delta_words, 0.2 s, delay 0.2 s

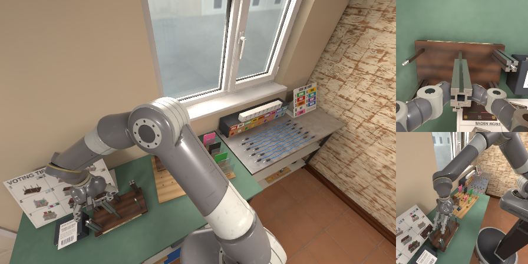R -420 697 278, -2 100 0, -88 -2 -47, 17, tips 0 -23 175, 30 95 176, 0 18 177, -30 105 172. Base. Camera 963, 0 70 71, 100 0 0

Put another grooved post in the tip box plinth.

R down 9 close 15t500521491i500500500m500467484r500504497
